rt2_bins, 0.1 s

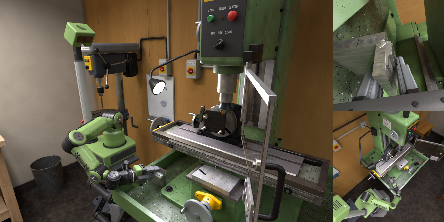R -11 -391 91, 94 -27 -20, 15 -19 97, 30. Camera -621 -1016 695, 71 63 -30, 66 -75 -2

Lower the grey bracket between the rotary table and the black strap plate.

0 128 128 130 126 126 126 191
